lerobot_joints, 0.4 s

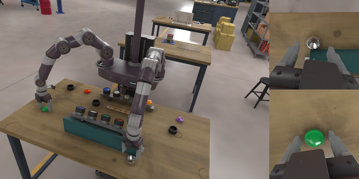R joints 43 49 46 56 0 29 -43, 381 -483 868, 0 0 -100, 0 -100 0, 74. L joints 4 54 25 61 0 40 -15, 553 224 942, 0 0 -100, -19 -98 0, 74. Torso joints 836. Base. Camera 1203 393 1752, -82 -24 -53, -34 94 10
{"right_j1.pos": 42.7, "right_j2.pos": 49.0, "right_j3.pos": 46.2, "right_j4.pos": 56.4, "right_j5.pos": 0.4, "right_j6.pos": 28.5, "right_j7.pos": -43.4, "right_grip.pos": 79, "left_j1.pos": 4.2, "left_j2.pos": 53.9, "left_j3.pos": 24.6, "left_j4.pos": 61.2, "left_j5.pos": 0.3, "left_j6.pos": 40.2, "left_j7.pos": -15.1, "left_grip.pos": 78, "t1.pos": 836.3, "forward.pos": 0.0, "left.pos": 0.0, "turn_left.pos": 0.0}

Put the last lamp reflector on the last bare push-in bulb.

{"right_j1.pos": 42.8, "right_j2.pos": 49.0, "right_j3.pos": 46.2, "right_j4.pos": 56.5, "right_j5.pos": 0.4, "right_j6.pos": 28.6, "right_j7.pos": -43.4, "right_grip.pos": 33, "left_j1.pos": 4.1, "left_j2.pos": 60.9, "left_j3.pos": 26.3, "left_j4.pos": 58.2, "left_j5.pos": 0.0, "left_j6.pos": 34.0, "left_j7.pos": -18.8, "left_grip.pos": 78, "t1.pos": 836.3, "forward.pos": -0.1, "left.pos": 0.0, "turn_left.pos": 0.0}
